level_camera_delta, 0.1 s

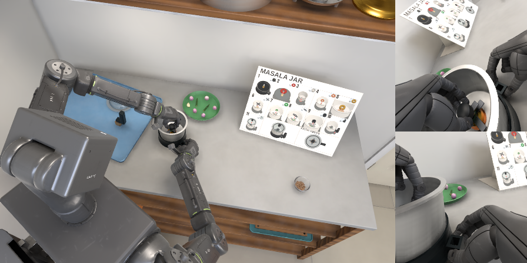R -11 1058 626, -42 71 56, 80 0 60, 16, tips 13 23 104, 20 51 105, 5 52 105, -8 36 47, -18 35 43. L -64 1000 681, -2 100 -1, -90 -3 -43, 17, tips 12 -25 104, 21 -54 106, 5 -55 105, -8 -33 50, -18 -33 46. Base. Camera 1082, 4 83 55, 100 -5 0

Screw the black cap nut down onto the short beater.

R500500500500500500485t503518494i498491497m499491496r500500500l500500500 L501499502500540497485t504480493i498511497m500511496r500500499l500500499
